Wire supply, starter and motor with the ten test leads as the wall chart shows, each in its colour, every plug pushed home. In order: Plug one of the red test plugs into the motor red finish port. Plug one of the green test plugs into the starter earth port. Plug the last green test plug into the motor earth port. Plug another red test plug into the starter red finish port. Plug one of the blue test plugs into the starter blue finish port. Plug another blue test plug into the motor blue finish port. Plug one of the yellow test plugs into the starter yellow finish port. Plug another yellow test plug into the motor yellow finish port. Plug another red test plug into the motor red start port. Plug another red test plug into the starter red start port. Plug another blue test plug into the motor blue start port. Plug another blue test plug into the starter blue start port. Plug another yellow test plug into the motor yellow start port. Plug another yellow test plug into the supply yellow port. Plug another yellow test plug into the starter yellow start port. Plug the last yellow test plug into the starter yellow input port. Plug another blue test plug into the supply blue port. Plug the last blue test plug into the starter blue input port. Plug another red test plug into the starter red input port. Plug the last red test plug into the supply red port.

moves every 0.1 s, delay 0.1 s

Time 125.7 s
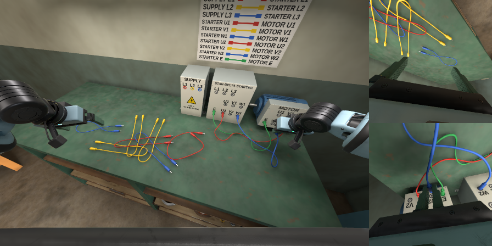C546 R610615347511587548403500523010e641550252 L406590332489586549402500479110e362561249 E500546

R506506513501501500500
R502503505
hold
hold
hold
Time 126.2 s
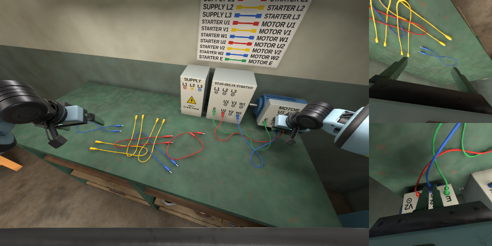C546 R612618351512587549403500525010e639552256 L406590332489586549402500479110e362561249 E500546

hold
hold
hold
R501501505
R501501508
R501501508
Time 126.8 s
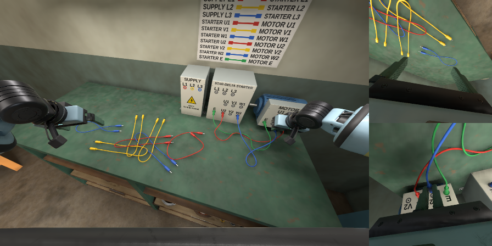C546 R612618353512587549403500525010e638552258 L406590332489586549402500479110e362561249 E500546

R502500507
R502500507
R502500507
R503500509
R503500511
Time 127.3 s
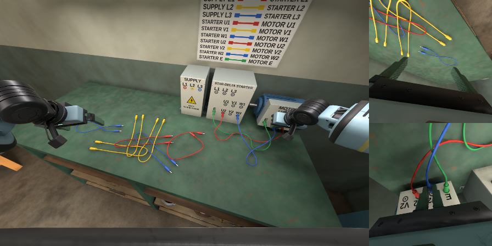C546 R613618357513587548403500526010e637552260 L406590332489586549402500479110e362561249 E500546

R502500512
R502500512
R502500511
R501500507
R500500503
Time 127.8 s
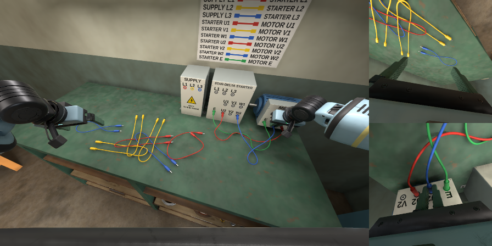C546 R614618360512587547403500526010e636553263 L406590332489586549402500479110e362561249 E500546

R499499499
hold
hold
hold
R500499503500500500500 L497507507500501500460
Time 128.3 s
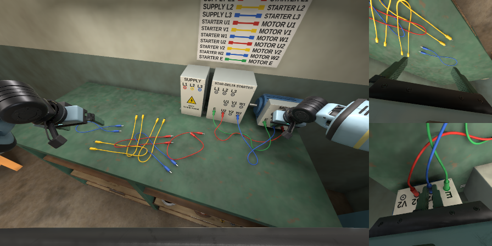C546 R614618359513587548403500526010e636553262 L406590332489586549402500479110e362561249 E500546

R500499506 L494517515500503499460
R501499507 L490529526500505499460
R501499506501500500514 L487537536500506500460
R500500504 L486540538500506500460
R499501498501500500509 L487536535500506500467
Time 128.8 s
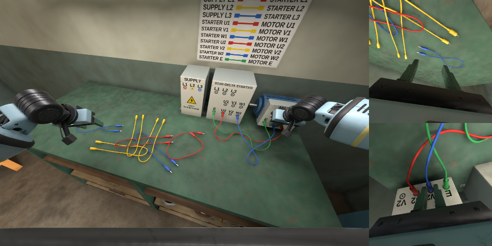C546 R614618360513587548403500526024e636553263 L400606346494587549401500488044e365568253 E500546

R496497491e505495493 L490527525500505500500
R496489483 L494517515
R494479474 L497506506501501500500
R491472468 L499500502
R485467464499499500500
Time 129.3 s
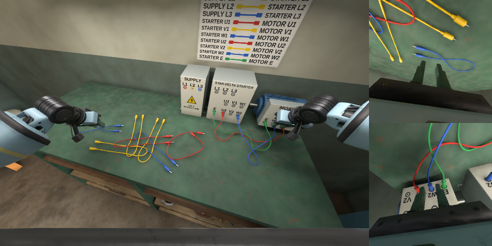C546 R611609349513586549403500526026e640549254 L397613353497587550400500493026e368571256 E500546

R480465464499498500500
R473465467500497500500
R470467471500497500500
R475475479499497500500
R484485487
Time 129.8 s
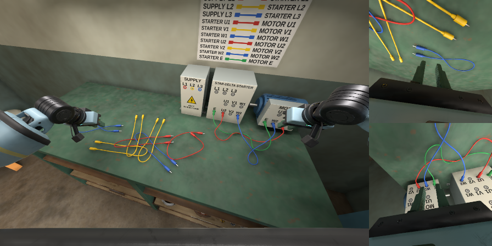C546 R599593334511586550402500522026e644546247 L397613353497587550400500493026e368572256 E500546

R492493494
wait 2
L500500500
hold
B500496495
B499489487
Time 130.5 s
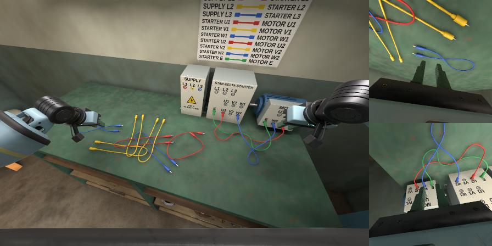C546 R596590331510587549402500521026e644545246 L397614353497587550400500493026e368571256 E500546

B498482477
B497476470
B496471464
B495469460
B495467458
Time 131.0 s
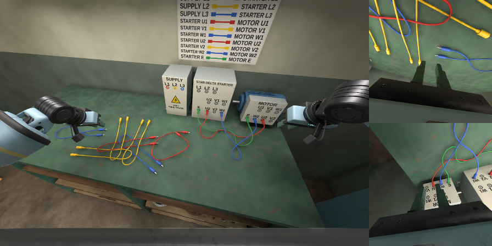C546 R596590331510587549402500521026e643545247 L397614353497587550400500493026e368572255 E500546

B496468460
B496471464
B497476469
B498482476
B498488484
